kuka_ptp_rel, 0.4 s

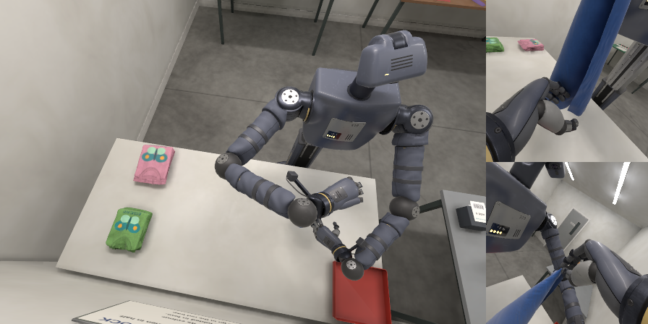R joints 81 36 -58 99 148 -77 -55, 377 -19 627, -32 47 -82, -46 68 57, 0, tips 15 45 122, 21 56 125, 4 55 124, -12 51 122, -28 53 109. L joints 58 12 -66 58 110 -108 -42, 412 36 307, -72 24 -64, 31 95 1, 50, tips 15 -15 124, 21 -79 125, 4 -79 125, -13 -80 121, -28 -82 110. Torso joints 900. Base. Camera 645 -305 1298, -41 -6 -91, -16 99 1

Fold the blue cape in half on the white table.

L: PTP_REL {A1 -0.64, A2 1.94, A3 -2.63, A4 3.49, A5 1.08, A6 2.55, A7 -0.92}
L: GRIP(42.3)
L: SET_thumb({thumb_x -0.1, thumb_y -4.7, thumb_z -0.8})
L: SET_index({index_x 0.0, index_y 2.2, index_z 0.0})
L: SET_middle({middle_x 0.0, middle_y 2.2, middle_z 0.0})
L: SET_ring({ring_x 0.0, ring_y 4.9, ring_z 0.1})
L: SET_little({little_x 0.1, little_y 6.9, little_z -0.3})
